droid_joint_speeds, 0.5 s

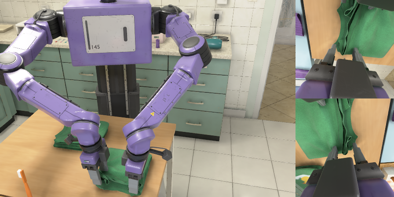R joints 76 21 79 77 -72 -79 8, 517 -42 834, -4 10 -99, 95 -30 -7, 50. L joints 84 14 64 62 -53 -76 -42, 563 77 836, -9 -7 -99, -95 30 6, 54. Torso joints 813. Base. Camera 1202 82 1504, -87 5 -49, 7 100 -2

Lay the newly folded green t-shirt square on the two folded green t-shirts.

[-0.07, -0.07, 0.02, -0.22, 0.14, -0.02, -0.18, 0.47, -0.13, -0.17, 0.03, -0.38, 0.15, -0.15, -0.14, 0.42, 0.000, 0.000, 0.000, 0.000]
